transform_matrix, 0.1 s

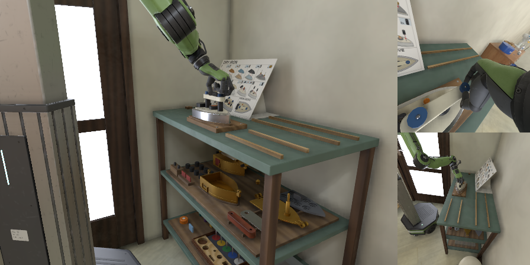R 332 -497 918, 14 -8 -99, -36 -93 2, 8, tips 11 31 106, 18 64 108, 6 44 67, -10 40 60. Base. Camera -692 -531 1050, 96 11 -26, 12 -99 -1
matrix: 0.923 -0.357 0.142 0.332 -0.350 -0.934 -0.076 -0.497 0.159 0.020 -0.987 0.918; gripper: 0.008; thumb: 0.011 0.031 0.106; index: 0.018 0.064 0.108; middle: 0.006 0.044 0.067; ring: -0.010 0.040 0.060
base: 0.000 0.000 0.000

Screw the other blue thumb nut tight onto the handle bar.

matrix: 0.874 -0.469 0.131 0.331 -0.460 -0.883 -0.092 -0.496 0.159 0.020 -0.987 0.918; gripper: 0.000; thumb: 0.022 0.054 0.093; index: 0.023 0.040 0.093; middle: 0.006 0.044 0.064; ring: -0.010 0.041 0.057
base: 0.000 0.000 0.001
